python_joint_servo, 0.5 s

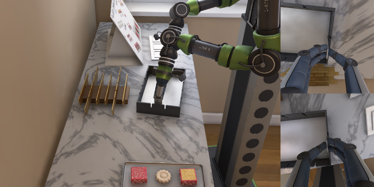R joints -12 -41 122 36 -58 104, 249 -140 932, 14 -5 -99, -31 -95 0, 0, tips 0 -7 144, 12 6 146, -12 6 146. L joints -38 -19 111 -41 -98 -71, 334 122 933, 14 -4 -99, 32 95 0, 0, tips 0 7 144, 12 -6 146, -12 -6 145. Torso joints 806. Base. Camera 535 1149 1725, -10 -80 -59, -99 13 0
right.servo_j([-0.209, -0.710, 2.136, 0.627, -1.015, 1.817])
right.gripper.move(0.000)
right.move_thumb(0.000, -0.007, 0.144)
right.move_index(0.012, 0.006, 0.146)
right.move_middle(-0.012, 0.006, 0.146)
left.servo_j([-0.664, -0.338, 1.936, -0.711, -1.703, -1.233])
left.gripper.move(0.000)
left.move_thumb(0.000, 0.007, 0.144)
left.move_index(0.012, -0.006, 0.146)
left.move_middle(-0.012, -0.006, 0.145)
torso.move(0.806)
base.move(0.000, 0.000, 0.000)

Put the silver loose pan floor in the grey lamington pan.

right.servo_j([-0.261, -0.732, 2.115, 0.620, -0.916, 1.813])
right.move_thumb(0.000, 0.000, 0.141)
right.move_index(0.012, -0.001, 0.143)
right.move_middle(-0.012, -0.001, 0.143)
left.servo_j([-0.681, -0.368, 1.931, -0.719, -1.655, -1.169])
left.move_thumb(0.000, 0.000, 0.141)
left.move_index(0.012, 0.001, 0.143)
left.move_middle(-0.012, 0.000, 0.142)
